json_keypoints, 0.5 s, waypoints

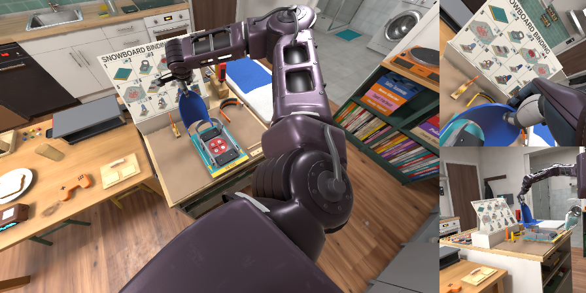R 543 -293 311, -10 -12 -99, 94 -33 -6, 0, tips 13 31 105, 20 43 106, 5 44 105, -9 36 47, -19 35 42. Base. Head -44 58. Camera 101 -51 696, 38 -36 -85, -69 -72 0
{"arm": {"points": [555.0, -278.6, 430.1, 533.5, -289.2, 312.0, 552.6, -295.8, 310.9], "thumb": [12.9, 30.8, 104.7], "index": [20.5, 43.3, 105.8], "middle": [5.0, 44.0, 105.1], "ring": [-8.9, 36.0, 46.6], "little": [-18.6, 35.1, 42.4]}, "base": [0.0, 0.0, 0.000], "head": [-0.768, 1.015]}

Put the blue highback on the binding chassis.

{"arm": {"points": [505.1, -347.7, 418.8, 482.7, -343.3, 300.5, 502.1, -347.8, 298.4], "thumb": [15.2, 41.8, 101.3], "index": [18.5, 36.5, 102.8], "middle": [5.0, 39.9, 103.0], "ring": [-9.1, 36.2, 46.3], "little": [-18.1, 35.1, 43.2]}, "base": [0.1, 0.0, 0.000]}
